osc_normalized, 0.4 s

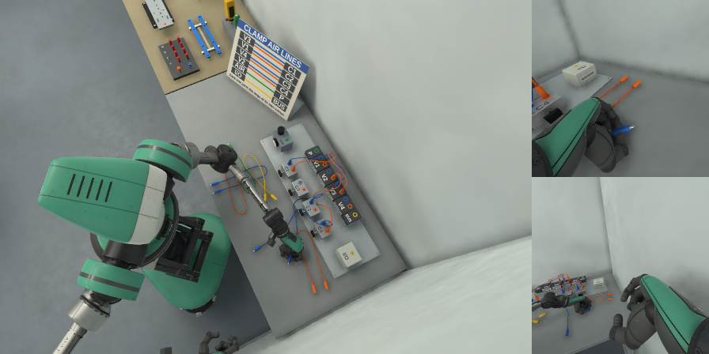R 415 -258 322, 7 70 -71, 98 9 19, 13, tips 17 27 107, 17 67 108, 6 43 74, -10 41 66, -22 39 60. L 559 50 -3, 1 -51 -86, -100 0 -1, 0, tips 17 -35 106, 19 -56 107, 6 -44 66, -10 -40 58, -21 -40 53. Base. Camera 511 -168 1425, -9 35 -93, 96 26 0

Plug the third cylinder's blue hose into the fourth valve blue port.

[0.000, 0.000, 0.000, 0.000, 0.000, 0.000, 0.73, 0.000, 0.000, 0.000, 0.000, 0.000, 0.000, 0.000, 0.000, 0.000, 0.000, 0.000, 0.000, 0.000, 0.000, 0.000, 0.001, -0.002, 0.045, 0.000, 0.000, 0.000, 1.00, 0.000, 0.000, 0.000, 0.000, 0.000, 0.000, 0.000, -0.007, -0.010, -0.006, -0.005, -0.002, 0.000, 0.000, 0.000, 0.000, 0.000, 0.000]
